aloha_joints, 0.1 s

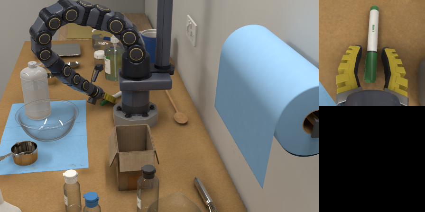R joints 95 24 -17 35 -30 5 6, -144 -96 19, -55 55 -62, 68 73 5, 33. Camera 1265 -137 748, -87 15 -48, 16 99 3
[1.655, 0.415, -0.290, 0.618, -0.524, 0.086, 0.108, 0.37]

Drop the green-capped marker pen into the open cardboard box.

[1.655, 0.415, -0.290, 0.618, -0.524, 0.086, 0.108, 0.08]
